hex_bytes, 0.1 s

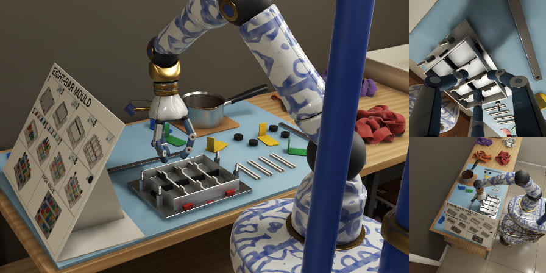R -58 615 1248, 9 99 -13, 51 7 86, 41, tips 0 -29 147, 24 14 146, -24 14 147. Base. Camera 701, 2 41 91, 100 -4 0

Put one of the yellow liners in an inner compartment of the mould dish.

7E08877D37E88145B3B51800800800800800800800800800800800800
